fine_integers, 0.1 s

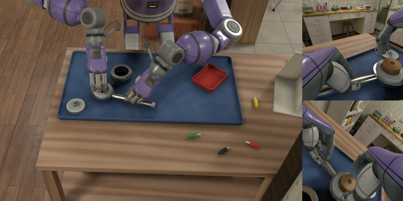R 553 -232 79, 0 0 -100, 100 0 0, 57, tips 15 11 125, 21 83 126, 4 83 125, -13 83 122. L 592 -143 34, -19 -52 -83, -93 37 -1, 2, tips 18 -34 124, 16 -58 125, 7 -44 69, -10 -41 61. Base. Camera 1457 -175 998, -66 9 -75, 10 99 3
55272,-23234,7931,22213,22145,-8,5688,1505,1090,12464,2149,8264,12573,389,8292,12548,-1252,8291,12199,59173,-14278,3428,14704,-21719,4648,199,1810,-3422,12430,1620,-5823,12508,651,-4418,6935,-1004,-4128,6099,0,0,0

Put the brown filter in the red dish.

55351,-23193,6665,22222,22203,-24,5708,1512,1055,12462,2130,8241,12572,392,8300,12544,-1249,8313,12201,59110,-14248,2038,14812,-21714,4393,0,1536,-4180,12233,1667,-5203,12333,644,-4407,6864,-1002,-4130,6090,-1,-5,0
